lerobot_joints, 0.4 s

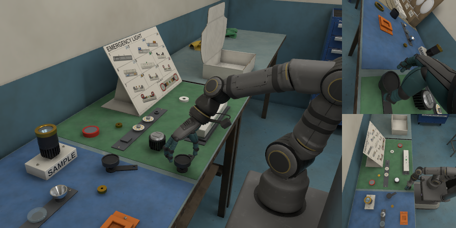R joints 25 -26 21 140 50 50 -78, 343 86 835, 0 0 -100, 70 72 0, 66, tips 12 0 104, 20 79 105, 6 78 105. Torso joints 352. Base. Camera 59 757 1357, 38 -80 -47, -90 -44 1
{"j1.pos": 24.6, "j2.pos": -26.1, "j3.pos": 20.6, "j4.pos": 139.8, "j5.pos": 50.3, "j6.pos": 50.3, "j7.pos": -78.3, "grip.pos": 82, "thumb_x.pos": 12.4, "thumb_y.pos": -0.3, "thumb_z.pos": 104.2, "index_x.pos": 19.6, "index_y.pos": 78.7, "index_z.pos": 105.3, "middle_x.pos": 5.6, "middle_y.pos": 78.3, "middle_z.pos": 104.9, "t1.pos": 352.2, "forward.pos": 0.0, "left.pos": 0.0, "turn_left.pos": 0.0}

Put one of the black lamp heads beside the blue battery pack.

{"j1.pos": 23.8, "j2.pos": -24.7, "j3.pos": 20.6, "j4.pos": 141.7, "j5.pos": 51.9, "j6.pos": 47.4, "j7.pos": -80.7, "grip.pos": 40, "thumb_x.pos": 12.5, "thumb_y.pos": 15.5, "thumb_z.pos": 104.3, "index_x.pos": 19.6, "index_y.pos": 63.5, "index_z.pos": 105.3, "middle_x.pos": 5.6, "middle_y.pos": 63.2, "middle_z.pos": 104.9, "t1.pos": 352.2, "forward.pos": 0.2, "left.pos": -0.1, "turn_left.pos": 0.0}
